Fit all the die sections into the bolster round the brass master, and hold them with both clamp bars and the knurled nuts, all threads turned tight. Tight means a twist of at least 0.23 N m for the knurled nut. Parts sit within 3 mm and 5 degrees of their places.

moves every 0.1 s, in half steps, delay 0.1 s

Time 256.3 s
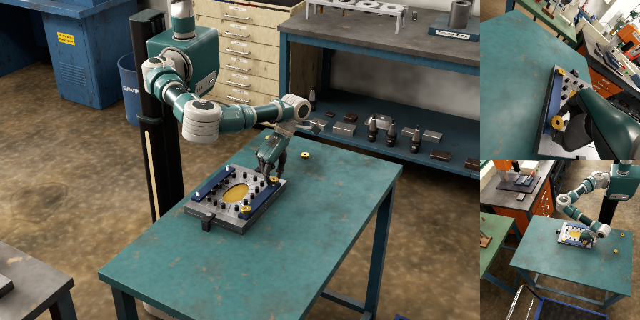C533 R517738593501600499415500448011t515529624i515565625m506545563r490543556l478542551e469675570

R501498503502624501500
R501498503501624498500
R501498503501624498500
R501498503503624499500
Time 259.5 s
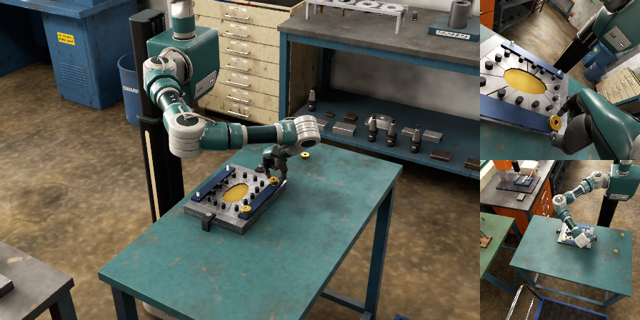C533 R518738594502600500423501564018t514523624i515570625m506543570r490541562l478540555e460681566

R499500504497376501500m500500502r500500502
R497498501496374499500m500500502r500500502l500500502
R498498499496374499500r500500502
R498498499498376499500e520356526
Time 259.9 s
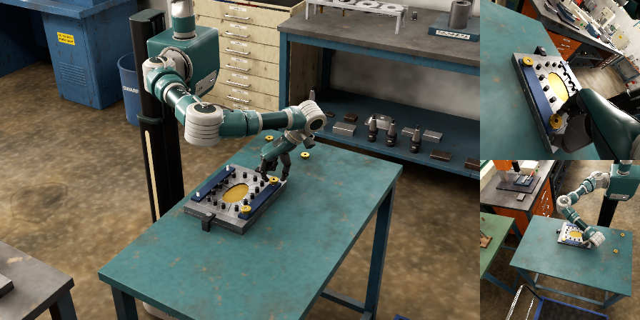C533 R518738594502600500402502481019t515523625i515570625m506543573r490541564l478539559e469677570

R499498502498376499500r500500501e506348524
R497494497498370499500
R494498498497370501500i500499500
R498500499498376499500
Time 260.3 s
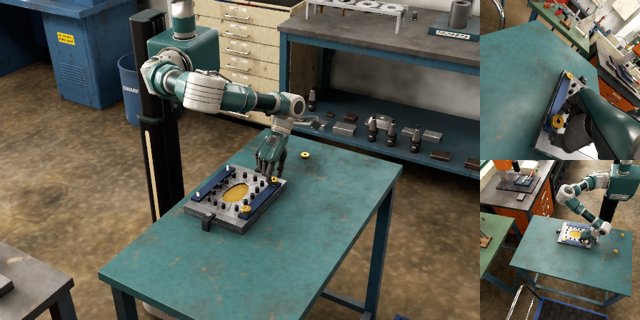C533 R518738594502600500453501412019t515523625i515572625m506543574r490541566l478539560e469655572

R500498500500376500500e407506462
R499498504500376500500e382532456
R499500502501378498500e361554456
R499500502499382497500
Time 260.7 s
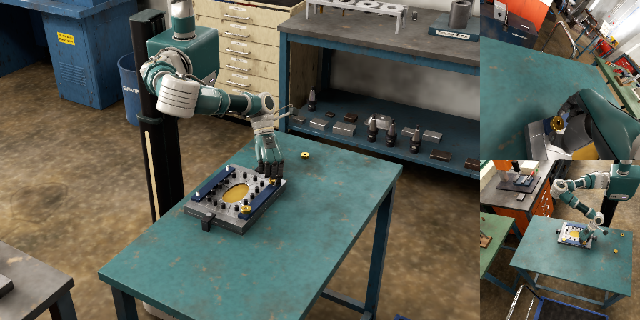C533 R517738594500600501538501408019t515523625i515571625m506543574r490541566l478539560e451657565

R500498500499384497500
R501498503499396497500
R502500501501412496500
R502500501503422499500e450500503
